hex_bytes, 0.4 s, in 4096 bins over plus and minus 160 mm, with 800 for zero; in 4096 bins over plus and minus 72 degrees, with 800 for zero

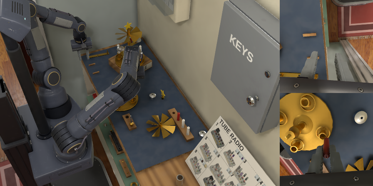R -65 1246 1222, -1 100 -1, 100 1 5, 12. L -351 1250 1465, 0 100 -1, -97 0 -24, 32. Base. Camera 1386, -2 73 69, 100 3 0

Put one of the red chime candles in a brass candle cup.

8307A9814800800800EEC800800800800800800B53800800800
